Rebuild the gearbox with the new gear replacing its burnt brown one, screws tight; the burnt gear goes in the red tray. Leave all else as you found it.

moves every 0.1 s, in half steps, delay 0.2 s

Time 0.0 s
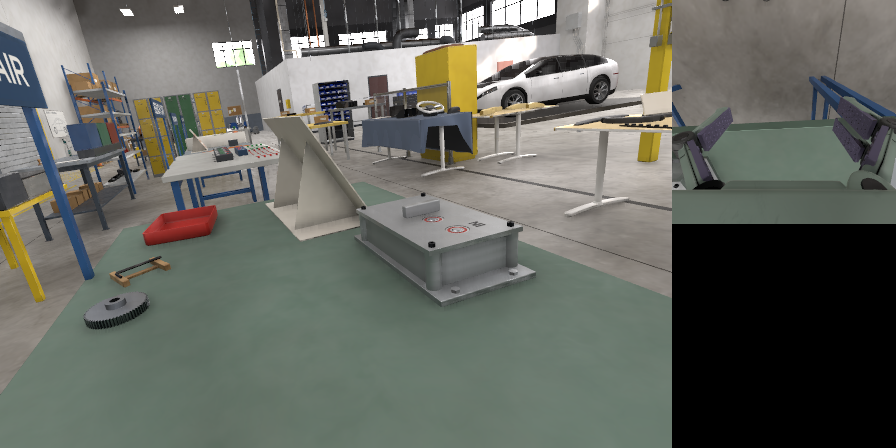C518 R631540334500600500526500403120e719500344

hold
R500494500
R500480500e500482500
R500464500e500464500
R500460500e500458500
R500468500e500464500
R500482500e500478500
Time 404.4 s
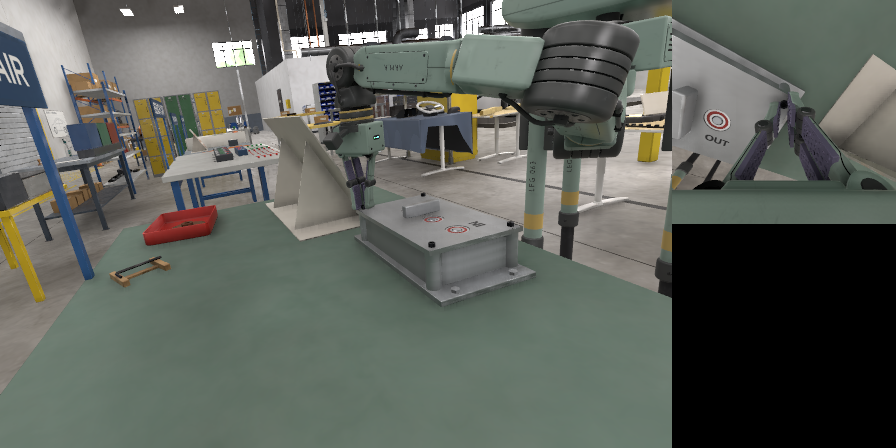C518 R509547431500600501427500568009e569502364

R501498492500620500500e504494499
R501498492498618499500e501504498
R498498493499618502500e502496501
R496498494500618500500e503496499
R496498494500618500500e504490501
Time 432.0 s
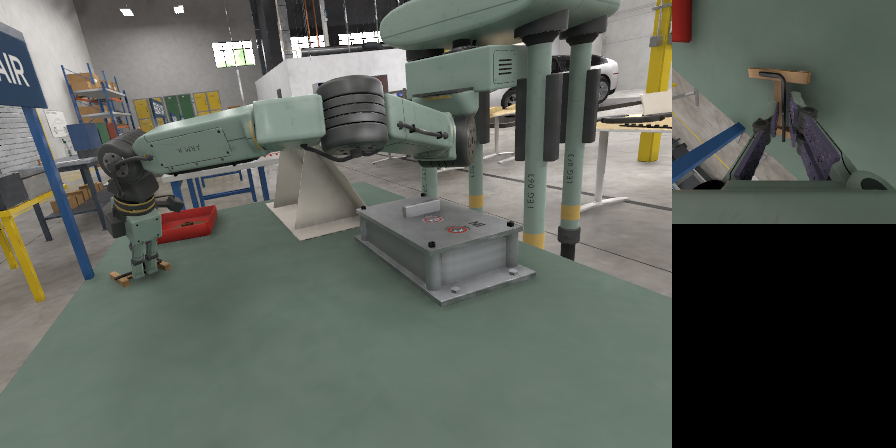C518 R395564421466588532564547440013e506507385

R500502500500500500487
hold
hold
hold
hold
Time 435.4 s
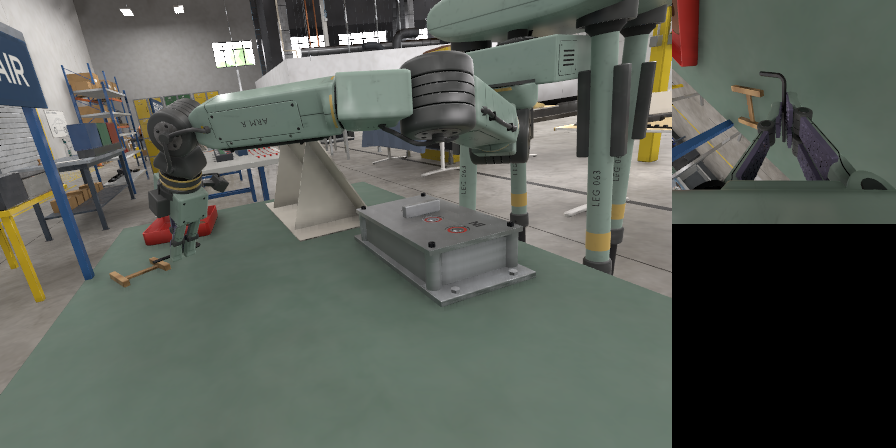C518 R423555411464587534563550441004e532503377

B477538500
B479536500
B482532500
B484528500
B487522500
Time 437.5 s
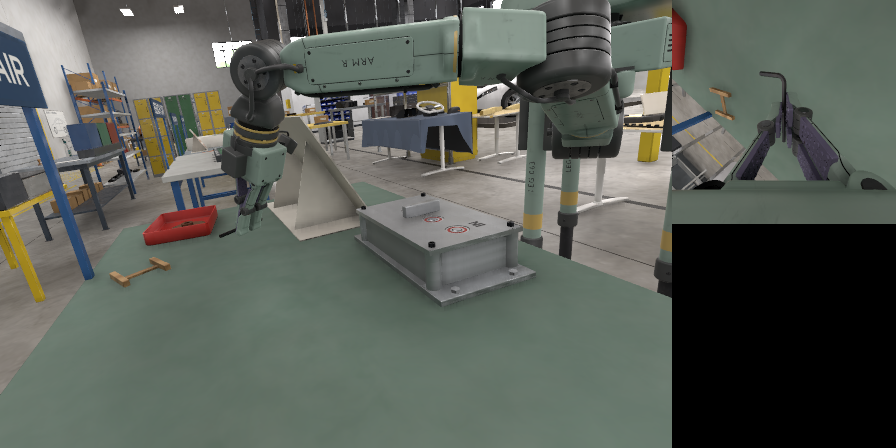C518 R457540400467591524575541447004e566494370

R566478524486442459500e471498530
R569490526493442458500e473498529
R573498529498440455500
R574498530503440454500
R576500532507440456500
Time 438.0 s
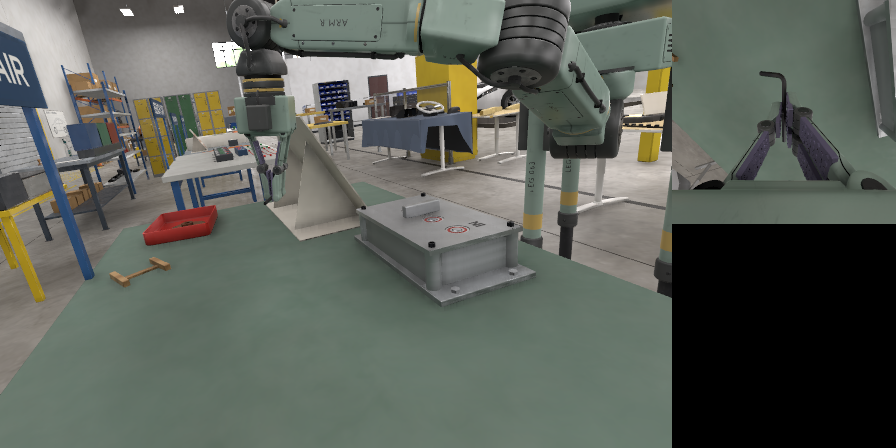C518 R471531405495600501600505493004e559489379

R574500531512440458500
R572502531518442460500
R573502529522442461500
R572500531527440463500
R571498533531440466500e562518437
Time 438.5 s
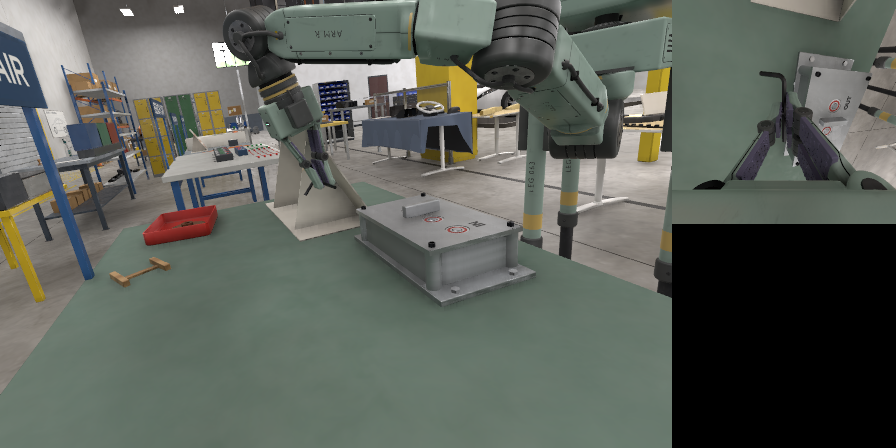C518 R491531414530594517583466544004e559490379

R569498532533442471500e578516432
R569498534538440475500e599518426
R564500530541440480500e612528426
R547514522542440483500
R530530517541444486500
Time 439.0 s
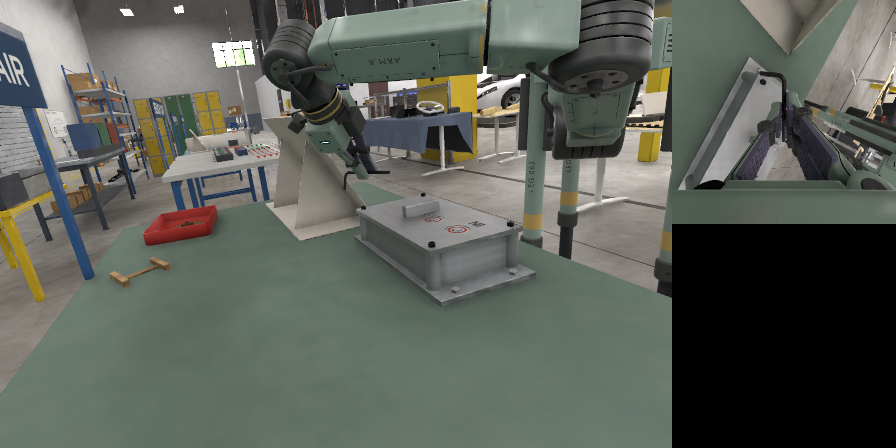C518 R510530423533573559536432564004e577494362

R514536509530460493500
R504530501515480499500
R500520500506492500500
R500512500
hold
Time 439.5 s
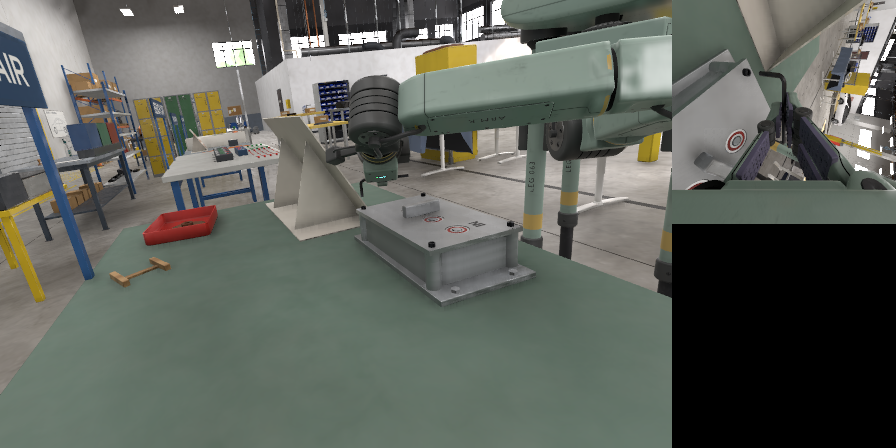C518 R518536426509551586506414551004e600506350

hold
hold
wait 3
R499506497504500499500
R499512496509502499500
R499512496507504498500
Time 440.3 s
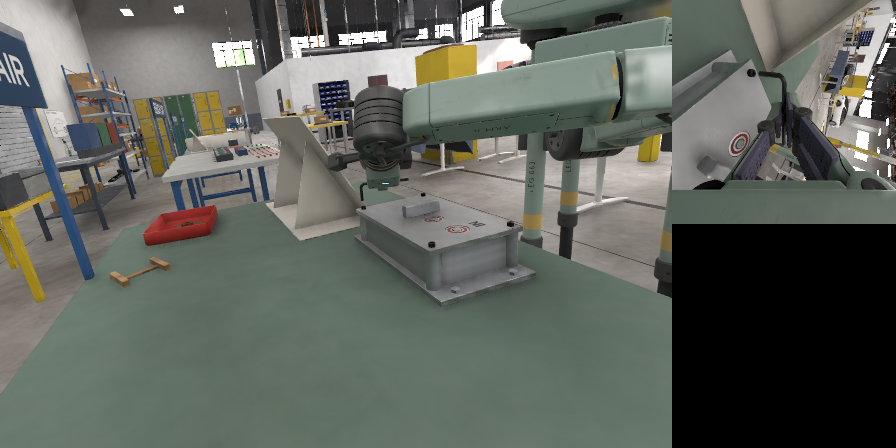C518 R518539426508549587505413549004e600507349

R499508497503504499500
R499506497500508500500
R499506497500512500500
R499504497500512500500
R499504497500510500500
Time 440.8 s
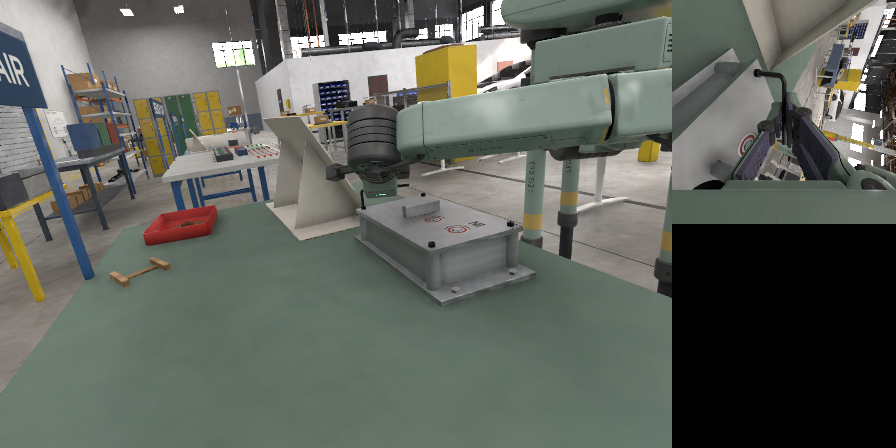C518 R517541425513545588506411545004e598511349

R499504497500506500500
hold
hold
R500502500
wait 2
R501502504498490499500
R502504507498482499500
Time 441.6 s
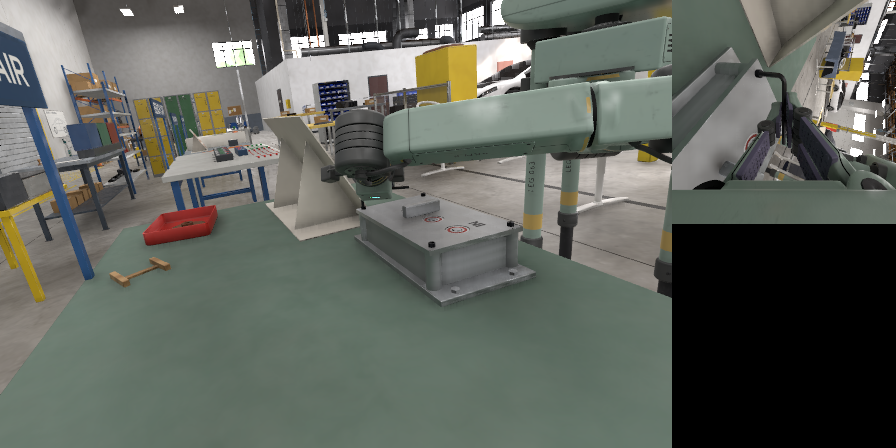C518 R517542425518545587510411544004e594513350

R502504501499498497500
R498504493499514497500
R497504497501508498500
R499504502500494500500
R503502503
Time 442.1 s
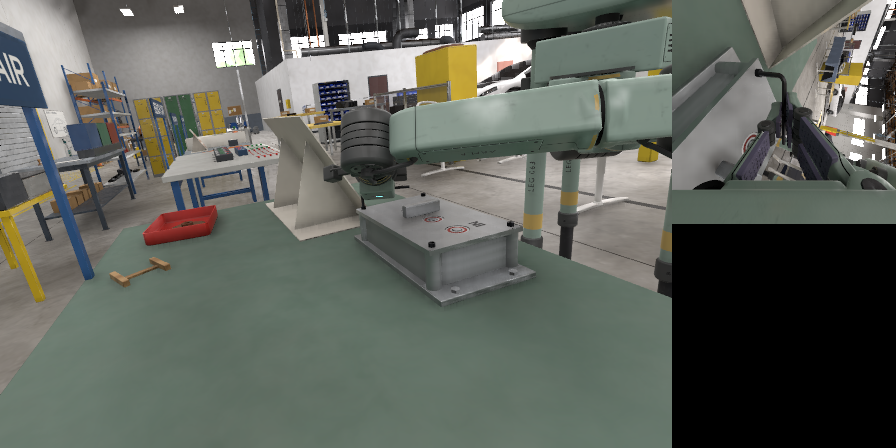C518 R517542425517545588509411544004e595513349

hold
R499502502499500497500
hold
hold
hold
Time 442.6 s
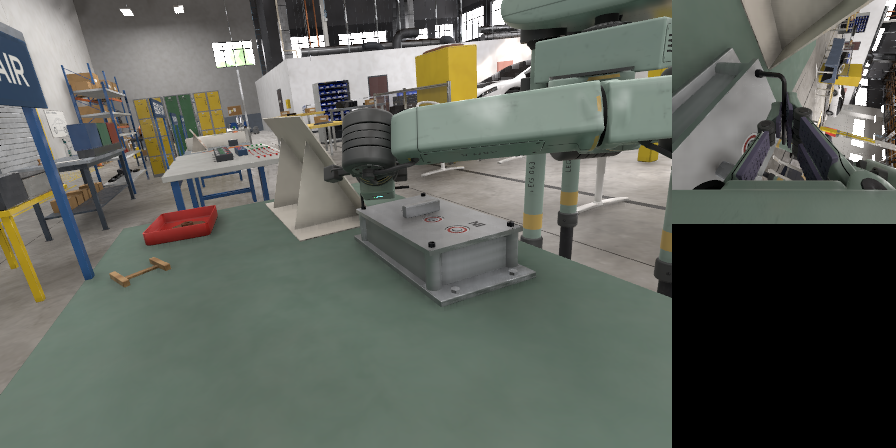C518 R517542425515545588508411544004e596513349

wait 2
R500496500e499490502
R500488500498498499500e501484503
R501486503500492500500e515486499
R502488505500486500500
R501492503500490500500
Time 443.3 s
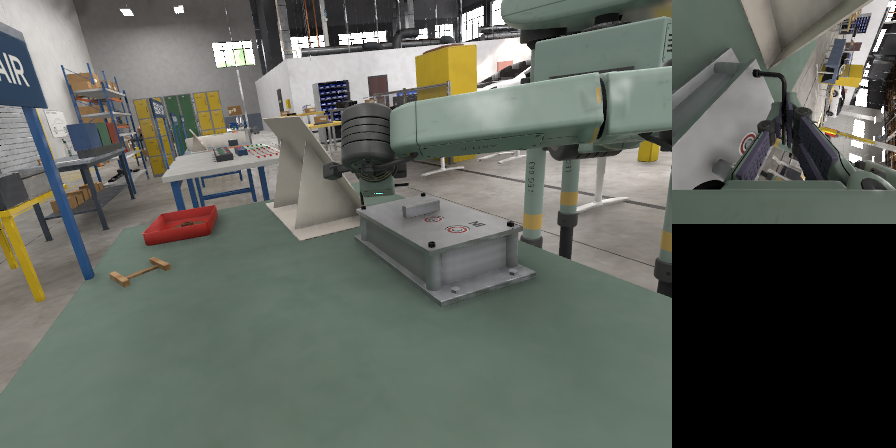C518 R517540425514546588507411545004e596511349

R501494503
hold
hold
hold
hold
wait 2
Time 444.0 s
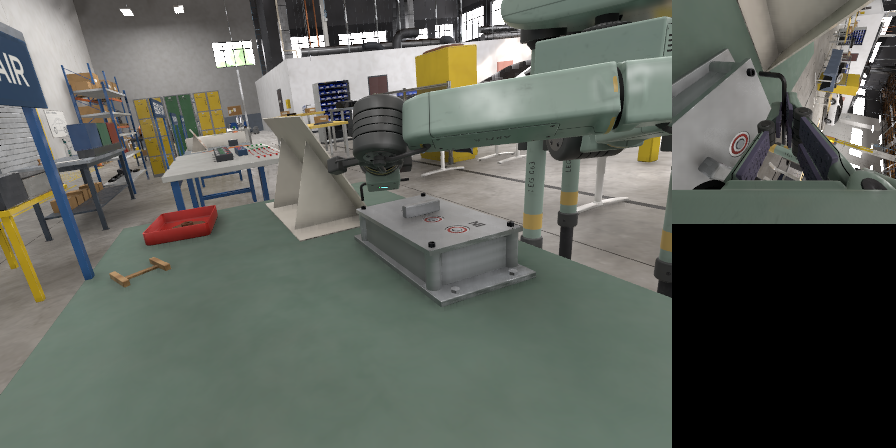C518 R518539426509546589504411545004e600509349

R499506502502492501500
R498512506502486501500
R499512502
R499508497500506500500
R498506493500518500500
R496506492500524500500
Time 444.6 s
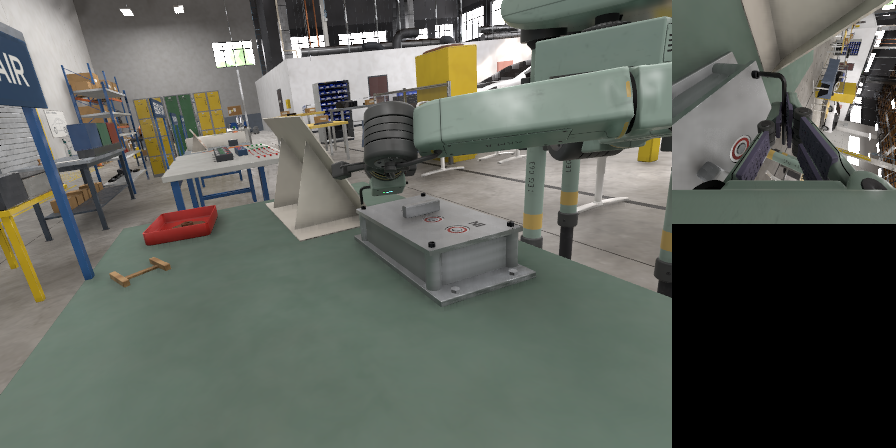C518 R517541426504545589502411545004e603510348

R496506492500524500500
R498504495498520499500
R499504497498512499500
hold
hold
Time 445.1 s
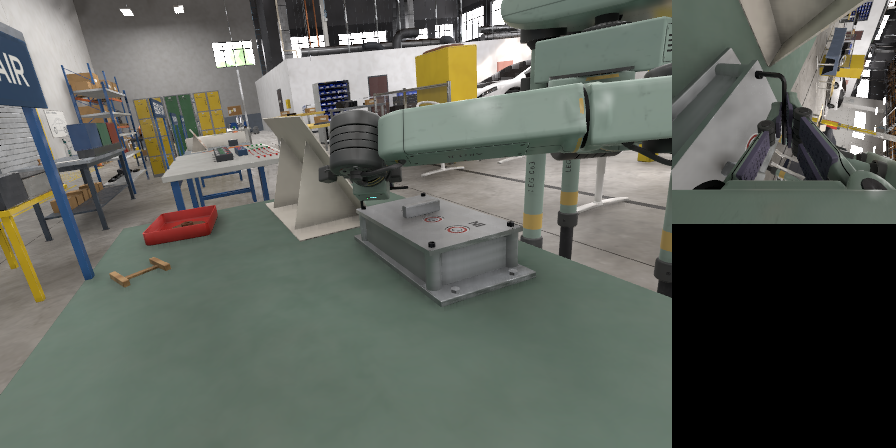C518 R517542425521545587511411544004e592513350

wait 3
R502502505501486498500
R504504508501474498500
R503504503499490497500
R499504496499512497500
R498504499499508497500
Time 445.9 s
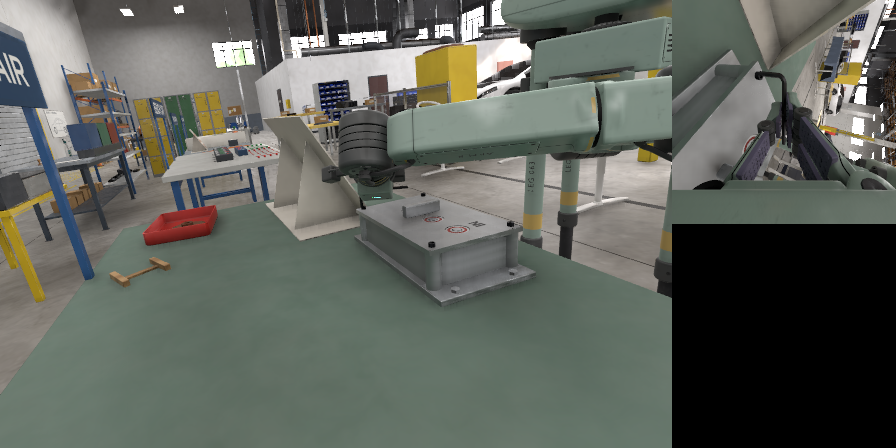C518 R517542425513544589507410544004e597513349

R501504503498494499500
hold
hold
hold
hold
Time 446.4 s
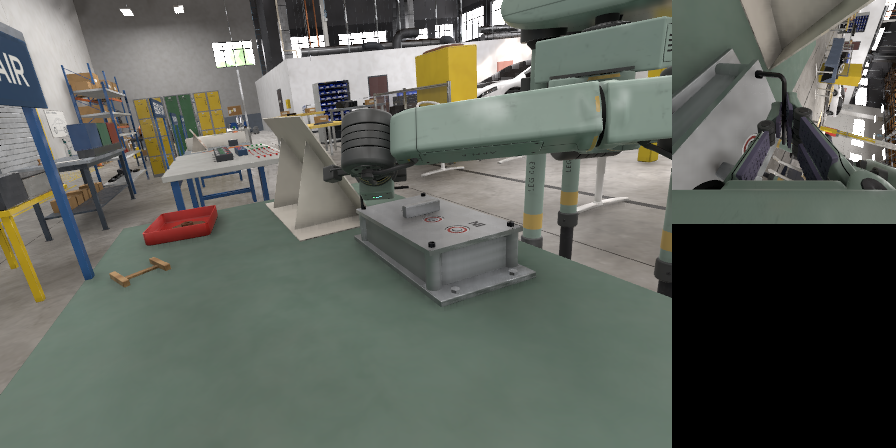C518 R517542425514545588508411544004e596513349

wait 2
R499496502
R499488502501498498500
R501484503500492500500e517480499
R503488503500486500500e528480497
R503492503500488500500e522490497
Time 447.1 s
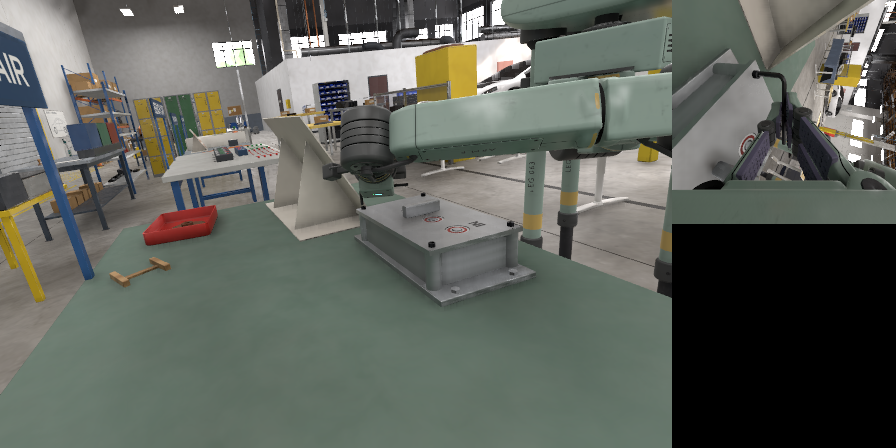C518 R517540425514545588507411544004e596512349

R501496503e509496499
hold
R500498500
hold
hold
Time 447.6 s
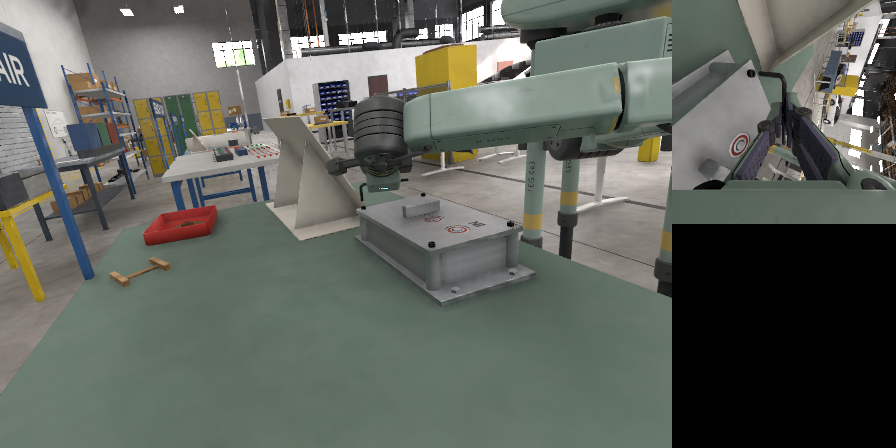C518 R517539426508545589504411545004e600509349

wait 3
R504508501500492500500
R505514504500488500500
R502512501500494500500
R499508497500506500500
R498506493500518500500
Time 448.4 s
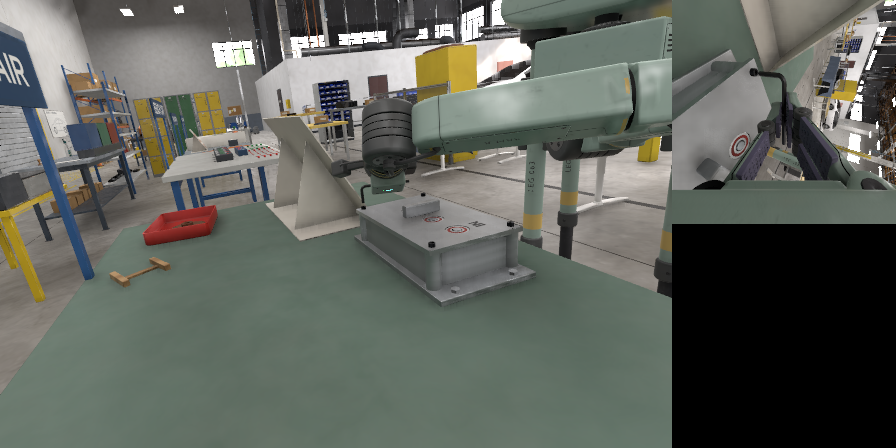C518 R518540426505545589502411545004e603509348

R496506492500522500500
R496506492500524500500
R498506493500522500500
hold
R500504500498504499500
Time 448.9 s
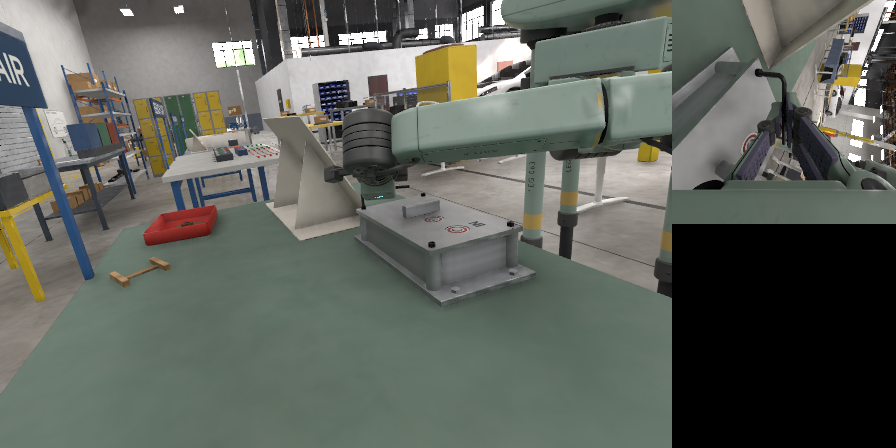C518 R517542425517545588509411544004e595512349

hold
R500504500499500497500
hold
hold
hold
hold
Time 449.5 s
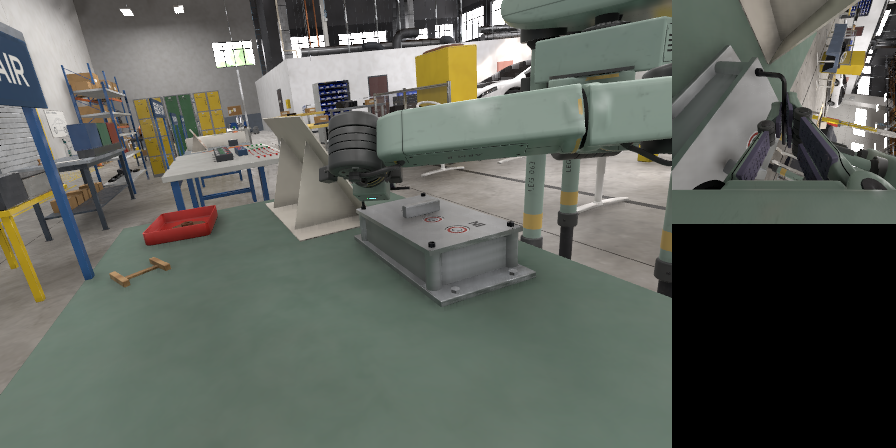C518 R517542424522545587512411543004e592513350

R502504507499484497500
R503504510499474497500
R503504503498490499500
R499504496499510497500
R499504497499508497500
R501504503501496498500
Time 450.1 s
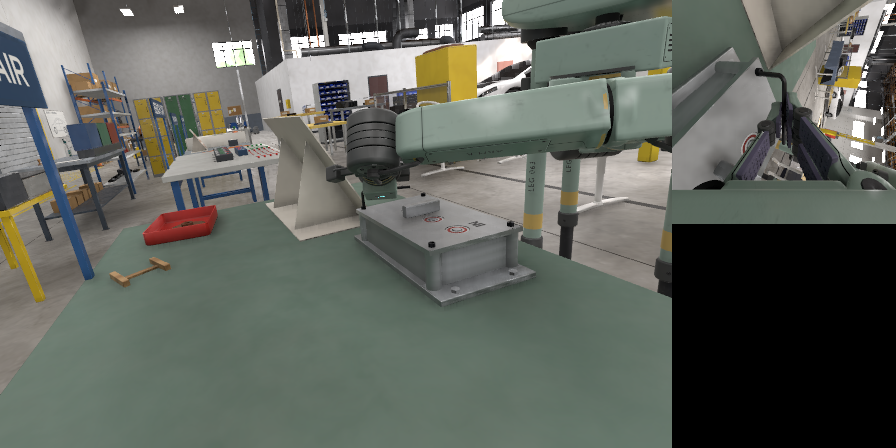C518 R518542425515545588508411544004e597512349

R501504503
R499504502499496497500
R499504502
hold
hold
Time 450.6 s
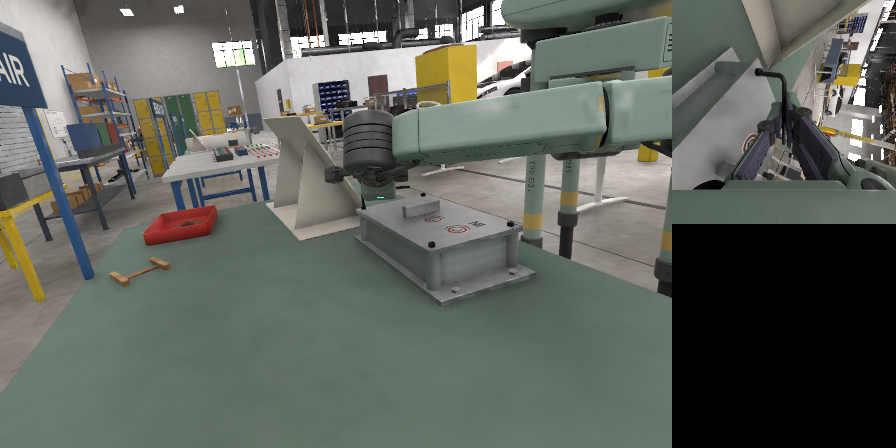C518 R518542425514544588508410544004e596513349

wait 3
R500496500
R499490502
R501486504500492500500
R501488504500486500500
R501492503500490500500
R501494504
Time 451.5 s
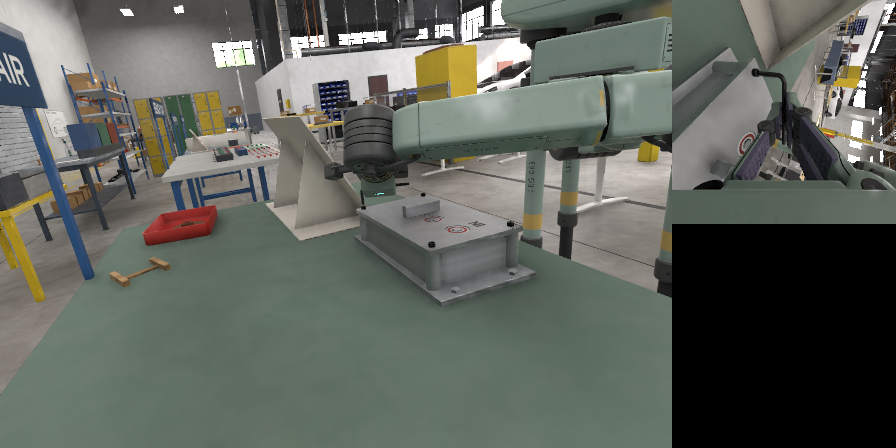C518 R518540425512545589506411544004e598511349

hold
hold
hold
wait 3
R501506504500480500500
R503512510500466500500e564486492
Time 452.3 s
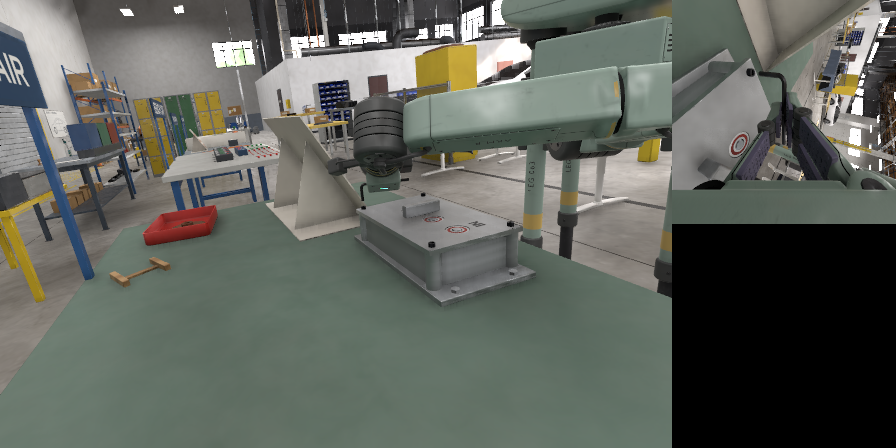C518 R518539426509545589504411545004e600510348

R502510505499482502500
R499508497500508500500
R495508490500528500500
R496506486500540500500
R496504486500542500500
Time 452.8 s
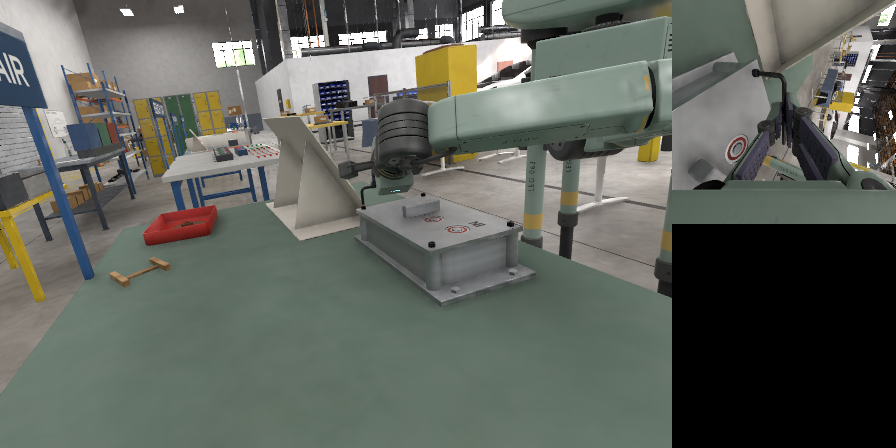C518 R518541427498545589499411545004e606509348

R493504489500538500500
R496504494500522500500
R501504498498508499500
hold
hold
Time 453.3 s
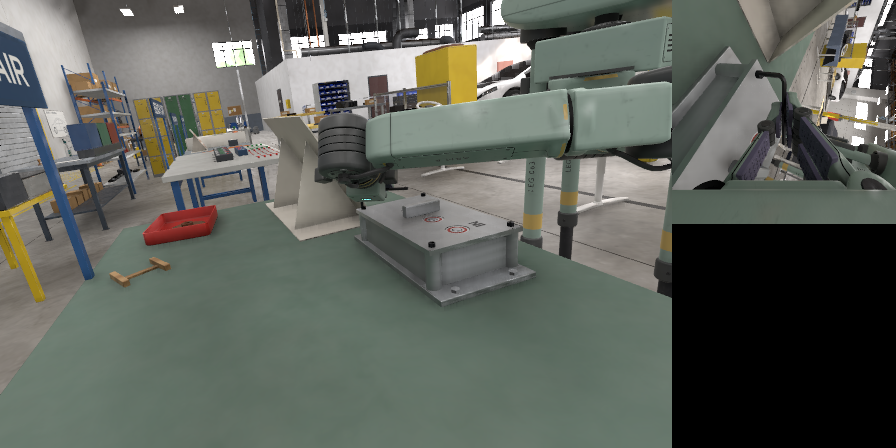C518 R516542424526544586514410542004e589514351

hold
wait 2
R504504508499478497500
R506504515499462497500e570486481
R504504506499480497500e537488491
R499504496499508497500
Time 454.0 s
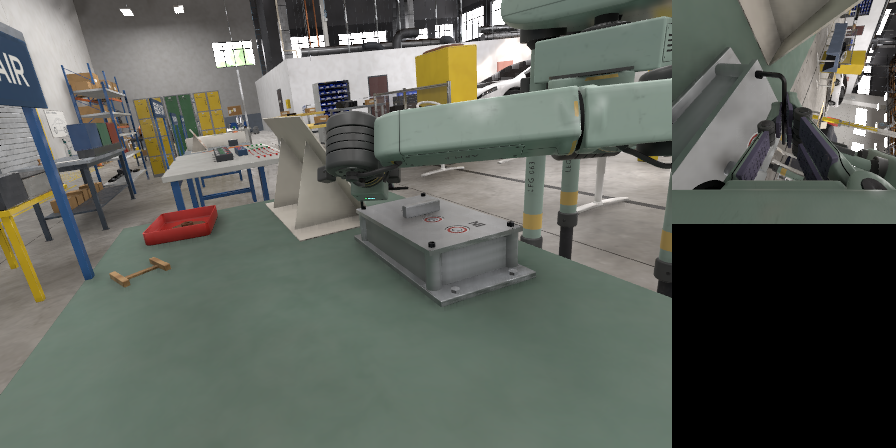C518 R517542425518545588510411544004e591513350

R499504497501508498500
R501504503501494498500
hold
hold
hold
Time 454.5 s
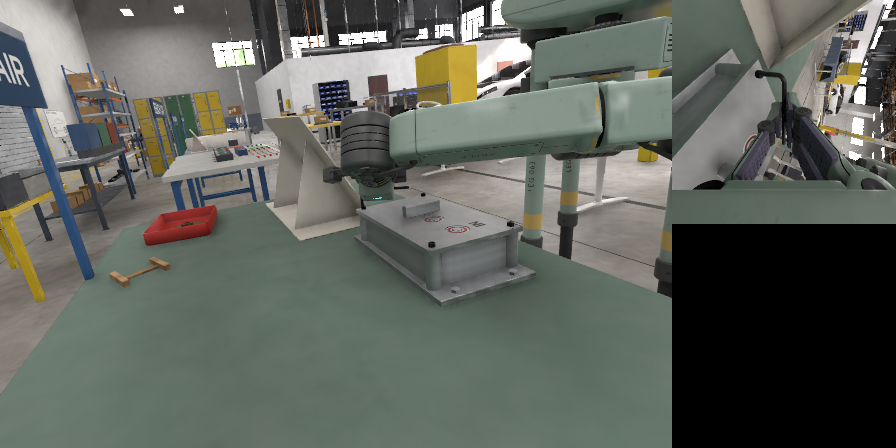C518 R517542425515544588509410543004e596513349

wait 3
R499496502
R499488502498498499500
R501486504498492499500
R502488505500486500500
R503492503500490500500
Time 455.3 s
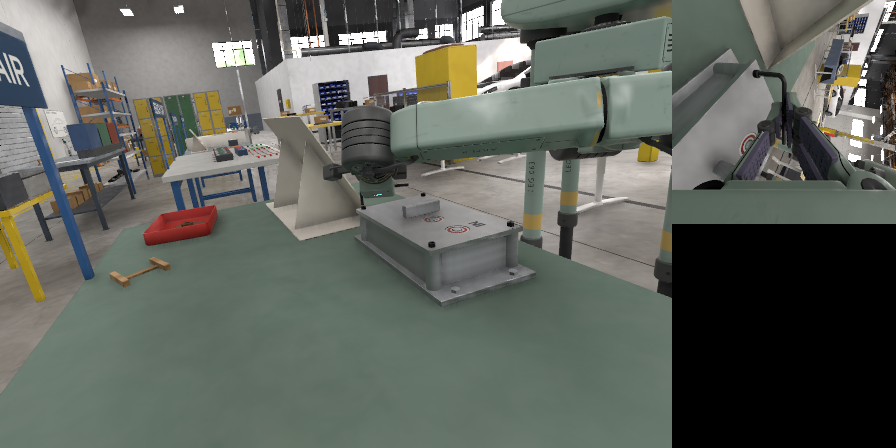C518 R517540425514545588507411544004e596512349

R502494501500496500500
hold
hold
R500500500
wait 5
R501510504495498502500
R501516509490496503500
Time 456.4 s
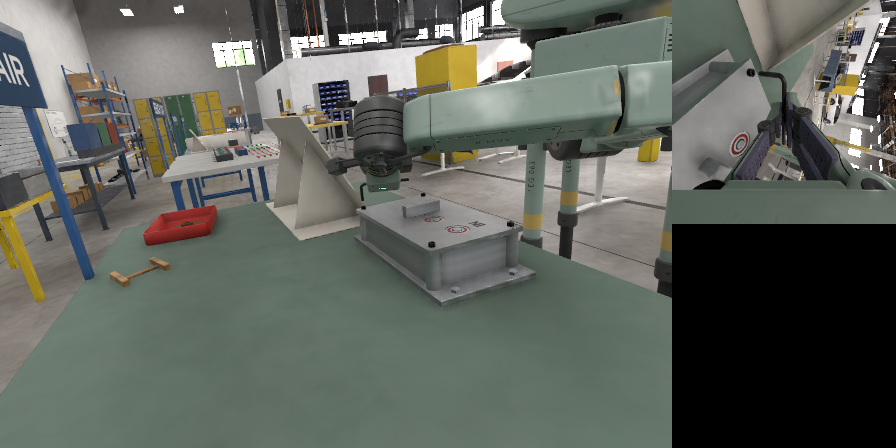C518 R518539426508545589504411545004e600510349

R502514505493498502500
R500508500497502501500
R499506497500508500500
R499506496500512500500
R499506496500512500500
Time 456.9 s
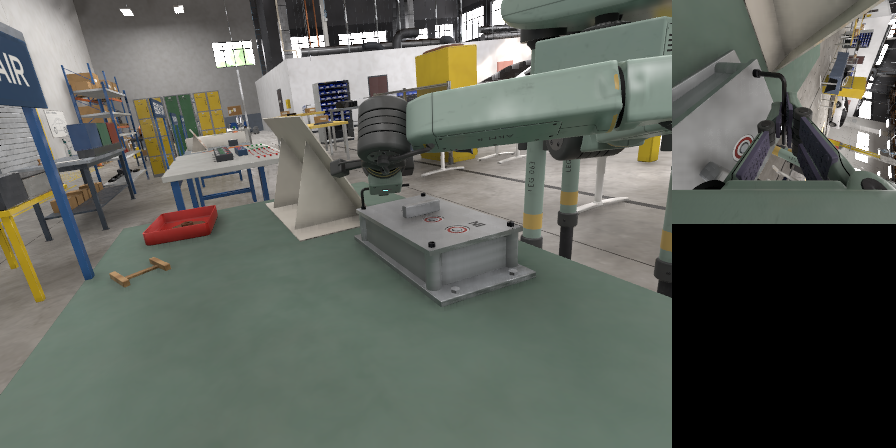C518 R518541427507549587505413549004e601509349

R499504497498510499500
R499502497498506499500
hold
hold
R500500500500500500500
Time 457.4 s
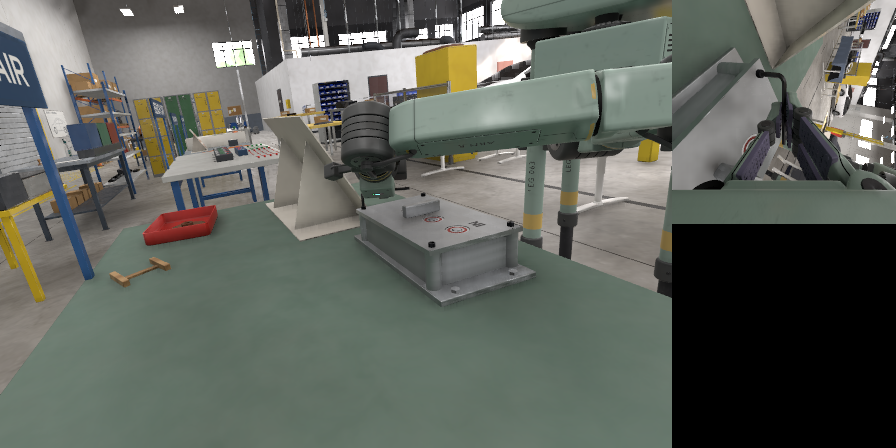C518 R518543426515550585510413549004e596510350

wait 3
R498500495500510500500
R496500492500522500500
R493500489500530500500e443502519
R492500487500536500500
R492500487499538502500
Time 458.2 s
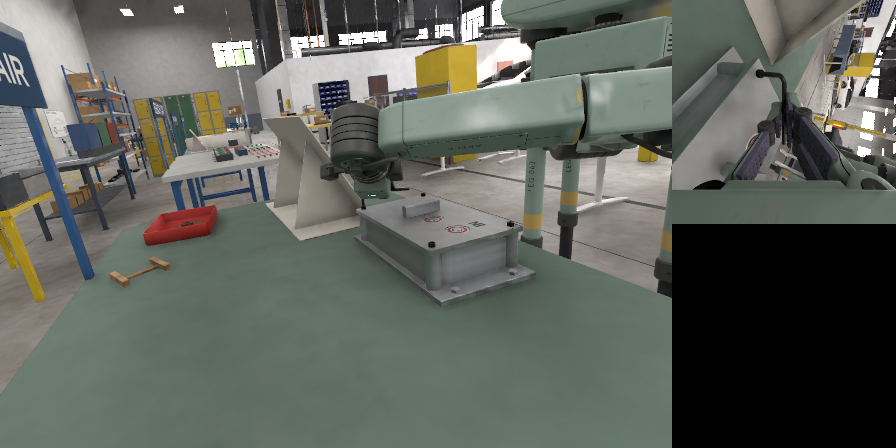C518 R517542425522549584513413547004e591511351

R491502489499536502500
R489502488499536502500
R487502487499538502500
R487502489499538502500
R486502491499536502500e442476548
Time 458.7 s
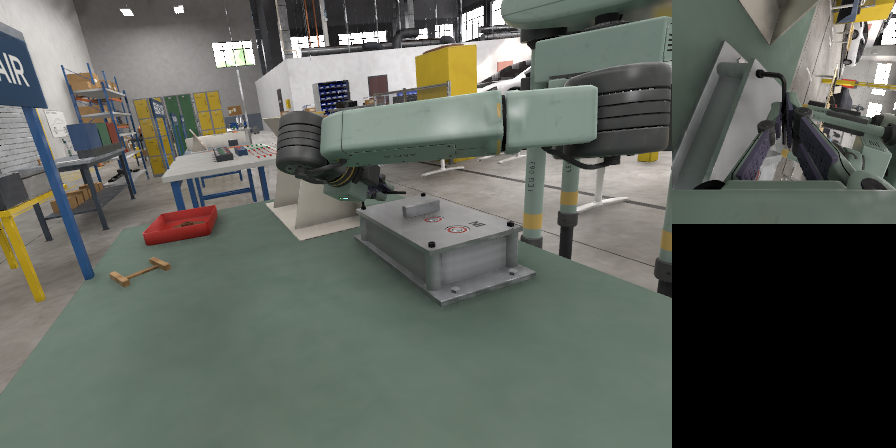C518 R516542422546549574527413541004e574513358

R491502495499522502500e465464535
R497500497497506501500
R502500501499492502500
R505500504500484500500
R505500504500484500500
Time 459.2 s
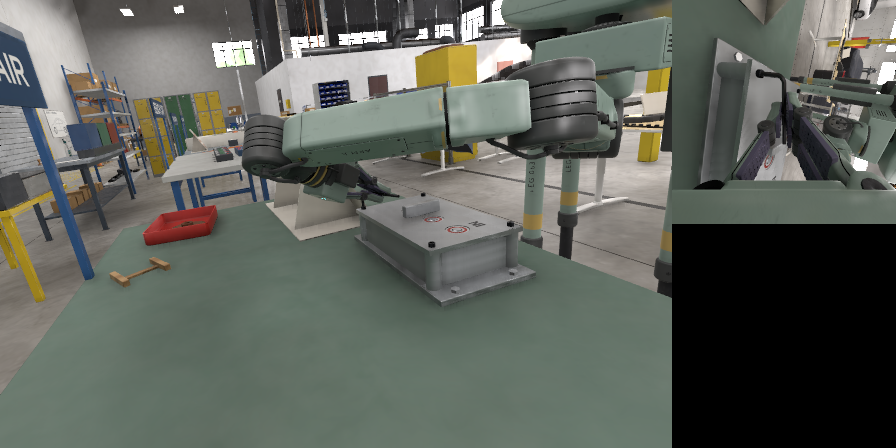C518 R513542421564549559537413533004e563510367

R504498501500488500500
R502496501
R502494501
R500492500
R500492500
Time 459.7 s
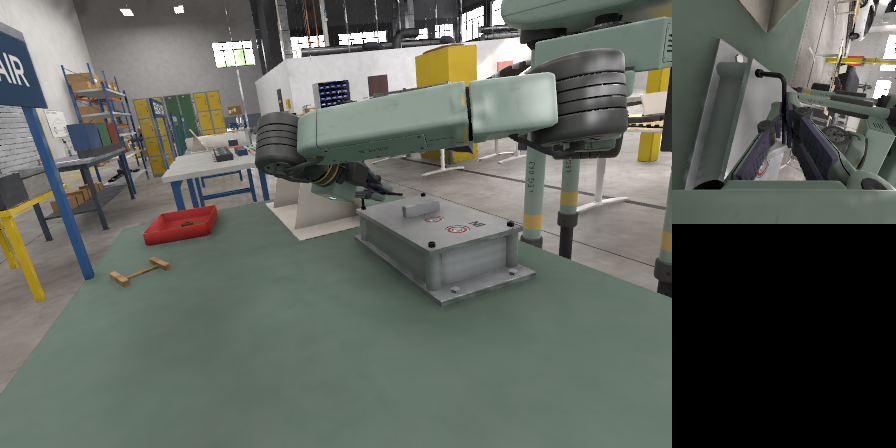C518 R514542421557549565533413537004e568509363

R500494500
hold
hold
hold
R502494507500482500500
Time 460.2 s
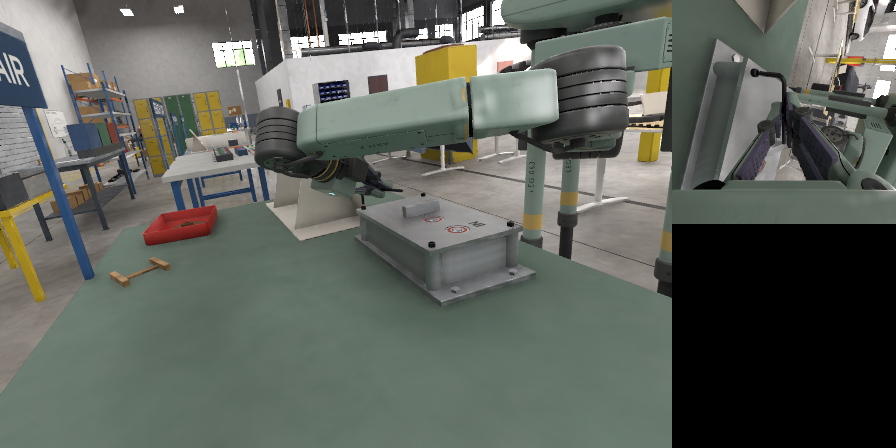C518 R515541421557549566533413537004e568508363

R505488516500462500500
R508488520499446502500e591472457
R507492522499434502500e612466456
R506496521500430500500e623466462
R506498521501430498500e623466474
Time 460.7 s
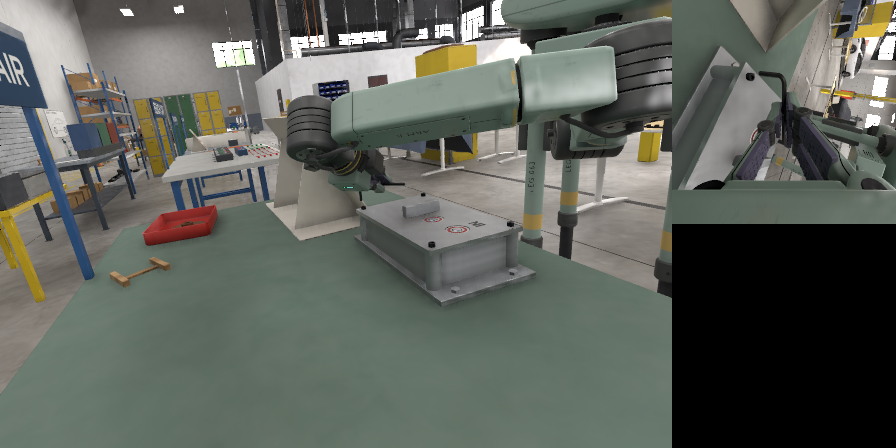C518 R516539425535550579521414546004e579505357

R506500521500430500500e625478479
R506500519500432500500e619488486
R506500515502440501500e601488496
R504504512502454501500e576494500
R503504510500474500500e540498501
